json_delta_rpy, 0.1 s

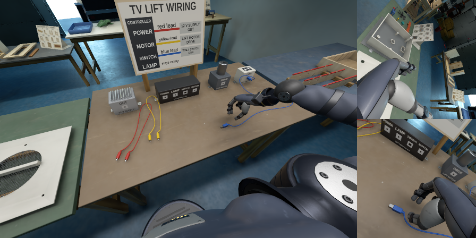R 390 -416 76, -1 16 -99, 100 3 0, 25, tips 15 27 124, 23 67 125, 7 67 126, -10 40 66, -21 39 60. L 452 470 416, 99 10 -11, 13 -91 40, 96, tips 15 12 123, 21 -106 124, 4 -106 125, -13 -107 122, -28 -104 102. Base. Head -22 49. Camera 122 -29 501, 60 -24 -76, -37 -93 0

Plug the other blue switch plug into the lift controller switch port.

{"right": {"position": {"x": -0.3, "y": 0.5, "z": 0.0}}}
